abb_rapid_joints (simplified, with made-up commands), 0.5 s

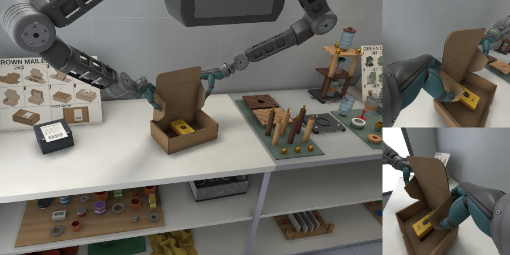R joints 15 55 -83 115 38 -8 32, 195 -31 164, -33 52 -78, 76 64 11, 50, tips 14 14 125, 21 80 126, 4 79 126, -12 79 122. L joints -36 64 -39 120 59 5 6, 163 149 165, -14 -60 -79, -93 34 -10, 51, tips 15 -14 124, 21 -79 125, 4 -79 125, -12 -80 122. Torso joints 610. Base. Camera -872 456 762, 77 -33 -55, -37 -93 5
T_ROB_R: MoveAbsJ [14.7,55.0,-82.6,114.9,37.5,-7.7,32.3], v10, fine, tool0;
T_ROB_R: g_MoveTo 50.4;
T_ROB_R: Set_thumb [14.2,14.0,124.9];
T_ROB_R: Set_index [21.2,79.5,125.6];
T_ROB_R: Set_middle [3.7,79.2,125.7];
T_ROB_R: Set_ring [-12.4,79.3,122.1];
T_ROB_L: MoveAbsJ [-35.9,64.5,-39.4,119.6,58.7,5.5,5.8], v10, fine, tool0;
T_ROB_L: g_MoveTo 50.6;
T_ROB_L: Set_thumb [15.3,-13.6,124.5];
T_ROB_L: Set_index [21.5,-79.4,125.4];
T_ROB_L: Set_middle [4.3,-79.1,125.1];
T_ROB_L: Set_ring [-12.2,-79.8,121.7];
Set_torso [610.0];
Set_base [0.0,0.0,0.0];

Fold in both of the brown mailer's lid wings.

T_ROB_R: MoveAbsJ [12.9,54.1,-87.6,107.3,31.0,11.6,26.5], v80, fine, tool0;
T_ROB_R: g_MoveTo 48.5;
T_ROB_R: Set_thumb [15.7,15.5,123.9];
T_ROB_R: Set_index [21.2,79.0,125.6];
T_ROB_R: Set_ring [-12.3,79.0,122.1];
T_ROB_L: MoveAbsJ [-25.4,63.9,-56.9,109.7,42.6,26.0,11.6], v150, fine, tool0;
T_ROB_L: g_MoveTo 48.6;
T_ROB_L: Set_thumb [16.1,-15.4,124.5];
T_ROB_L: Set_index [20.5,-79.3,125.4];
T_ROB_L: Set_ring [-12.2,-79.9,121.7];
Set_base [0.0,0.1,0.0];
